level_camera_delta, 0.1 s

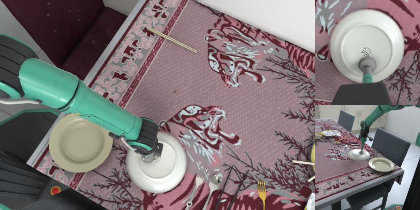R 32 887 157, 9 100 -2, -24 0 -97, 0. Camera 1665, 7 93 36, 100 -7 0

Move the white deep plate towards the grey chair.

R501505500500500500540
